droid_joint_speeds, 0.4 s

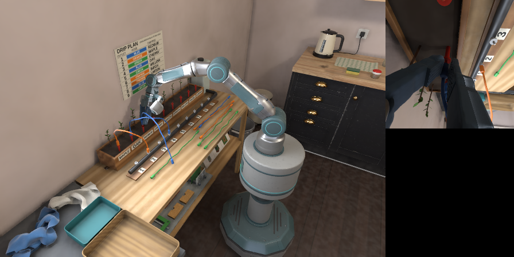R joints 1 44 68 27 59 -71, 753 79 151, 19 39 -90, -85 53 5, 12. Torso joints 92. Base. Camera 170 1177 1001, 21 -78 -60, -97 -25 -1

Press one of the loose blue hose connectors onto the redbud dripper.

[0.00, 0.03, 0.02, 0.01, -0.04, -0.02, 1.00, 0.000, 0.000, 0.000, 0.000]
